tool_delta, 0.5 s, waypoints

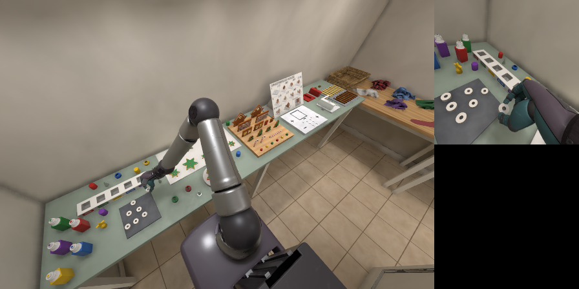R -377 787 359, -18 93 -32, -88 0 48, 10, tips 15 28 124, 16 63 125, 7 44 65, -10 41 58, -21 40 52. Base. Camera 890, 0 76 65, 100 0 0

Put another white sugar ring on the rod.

R435415407495501513490t501509498i502490497m500501498r499501499l500502498 B500500500
